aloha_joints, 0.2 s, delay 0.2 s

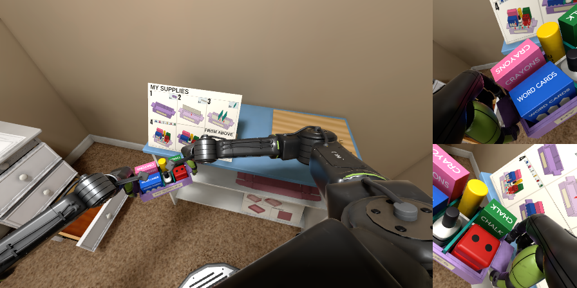R joints 55 39 -79 107 28 -69 70, 493 -111 849, 0 4 -100, 100 9 0, 29, tips 15 16 124, 14 75 125, 6 45 63, -10 43 56, -22 42 51. L joints 51 37 -73 107 26 -70 65, 494 103 849, 0 -4 -100, -99 11 -1, 28, tips 15 -19 124, 14 -78 125, 6 -45 62, -10 -43 56, -22 -42 51. Torso joints 455. Base. Head -25 48. Camera 96 -35 1422, 60 -29 -75, -43 -90 0
[0.888, 0.654, -1.278, 1.870, 0.461, -1.224, 1.134, 0.29, 0.015, -0.019, 0.124, 0.014, -0.078, 0.125, 0.006, -0.045, 0.062, -0.010, -0.043, 0.056, -0.022, -0.042, 0.051, 0.968, 0.680, -1.380, 1.874, 0.486, -1.205, 1.216, 0.30, 0.015, 0.016, 0.124, 0.014, 0.075, 0.125, 0.006, 0.045, 0.063, -0.010, 0.043, 0.056, -0.022, 0.042, 0.051, 0.455, 0.000, 0.000, 0.000, -0.443, 0.839]

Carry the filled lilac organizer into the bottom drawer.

[0.890, 0.655, -1.277, 1.873, 0.463, -1.226, 1.135, 0.13, 0.017, -0.040, 0.119, 0.017, -0.058, 0.121, 0.006, -0.045, 0.062, -0.011, -0.043, 0.055, -0.021, -0.041, 0.052, 0.969, 0.680, -1.380, 1.879, 0.484, -1.208, 1.217, 0.14, 0.016, 0.038, 0.120, 0.017, 0.055, 0.120, 0.006, 0.044, 0.064, -0.010, 0.042, 0.056, -0.022, 0.041, 0.051, 0.456, 0.076, 0.105, 0.041, -0.443, 0.839]
